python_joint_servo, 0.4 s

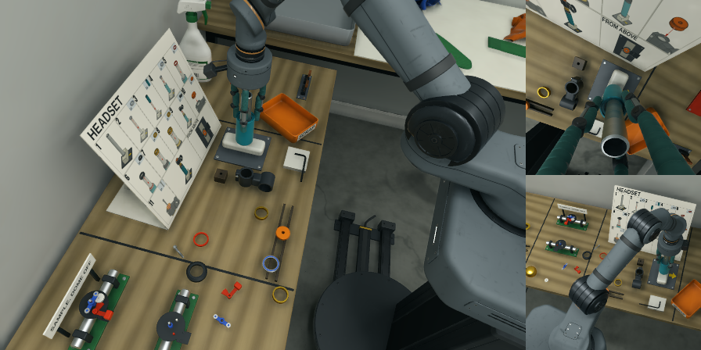R joints -4 24 54 89 -11 43 71, 613 -133 125, 0 0 -100, 98 -20 0, 47. Torso joints 815. Base. Camera 341 475 792, 19 -56 -81, -90 -42 8
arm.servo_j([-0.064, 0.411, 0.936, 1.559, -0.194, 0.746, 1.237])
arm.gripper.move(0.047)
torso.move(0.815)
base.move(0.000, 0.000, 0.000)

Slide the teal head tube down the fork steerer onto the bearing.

arm.servo_j([-0.064, 0.411, 0.938, 1.558, -0.194, 0.746, 1.237])
arm.gripper.move(0.059)
